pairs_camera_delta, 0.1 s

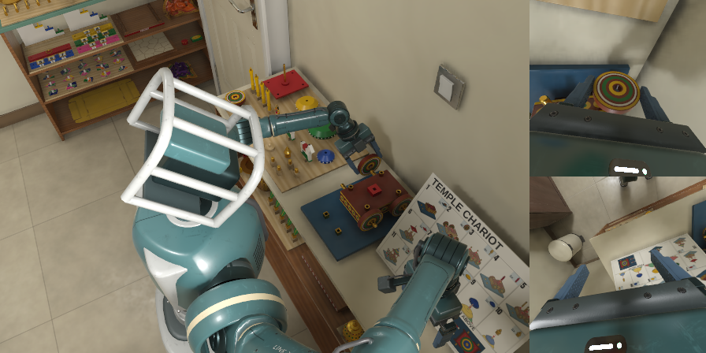R 302 261 921, 9 65 76, -30 -71 64, 110. L 327 -46 1537, 53 68 51, 81 -59 -6, 78. Base. Camera 1238, -9 -65 -76

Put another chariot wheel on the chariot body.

R: position x=+0 y=+0 z=+0 | L: position x=+1 y=+5 z=+2 rotation rx=-0.2 ry=+0.2 rz=-0.1 grip=-9 | base forward=+0 left=+0 turn_left=+0.0
